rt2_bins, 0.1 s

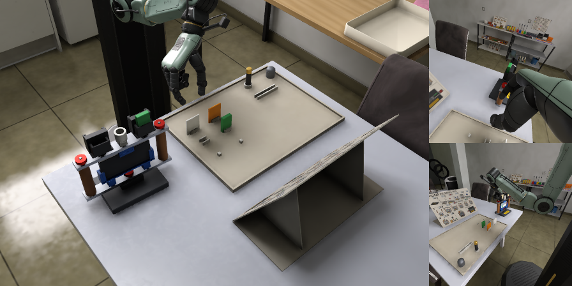R 491 240 991, 29 23 -93, 58 -81 -2, 27, tips 19 24 148, 19 88 150, 8 53 89, -13 48 79. Base. Camera 1455 265 1778, -70 3 -71, 4 100 1

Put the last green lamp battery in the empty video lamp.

0 119 139 117 126 131 128 195 128 128 128 128 128 128 128 128 128 128 128 128 128 128 128
